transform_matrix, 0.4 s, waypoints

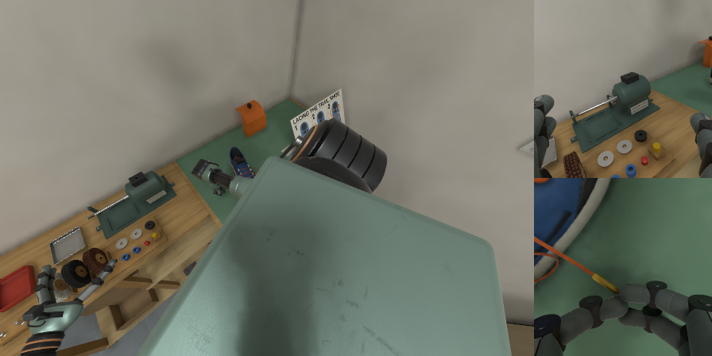R 503 -371 835, -1 -25 -97, -20 95 -25, 0, tips 0 -5 130, 12 5 131, -12 2 131. L 588 134 1075, 62 -76 -19, -78 -59 -20, 126, tips 0 75 145, 12 -74 147, -12 -74 147. Base. Head -62 57. Camera 85 -62 1649, 25 -48 -84, -89 -46 0
right matrix: -0.980 -0.197 -0.013 0.503 -0.188 0.949 -0.254 -0.371 0.062 -0.247 -0.967 0.835; gripper: 0.000; thumb: 0.000 -0.005 0.130; index: 0.012 0.005 0.131; middle: -0.012 0.002 0.131
left matrix: -0.042 -0.785 0.619 0.588 -0.277 -0.585 -0.762 0.134 0.960 -0.204 -0.193 1.075; gripper: 0.126; thumb: 0.000 0.075 0.145; index: 0.012 -0.074 0.147; middle: -0.012 -0.074 0.147
base: 0.000 0.000 0.000
head: -1.089 0.998

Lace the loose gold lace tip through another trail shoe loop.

right matrix: -0.979 -0.200 -0.039 0.514 -0.197 0.978 -0.064 -0.341 0.051 -0.055 -0.997 0.815; thumb: 0.000 -0.002 0.128; index: 0.012 0.003 0.129; middle: -0.012 -0.002 0.129
left matrix: -0.044 -0.785 0.618 0.589 -0.277 -0.585 -0.762 0.134 0.960 -0.205 -0.192 1.075
head: -1.087 0.999
